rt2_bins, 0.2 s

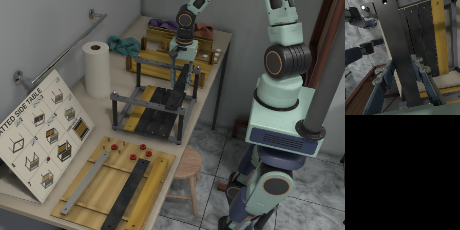R 385 -133 200, 0 0 -100, 100 2 0, 43. Camera 135 1094 1049, 17 -76 -63, -96 -27 7

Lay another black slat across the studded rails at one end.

0 128 128 126 128 128 128 187
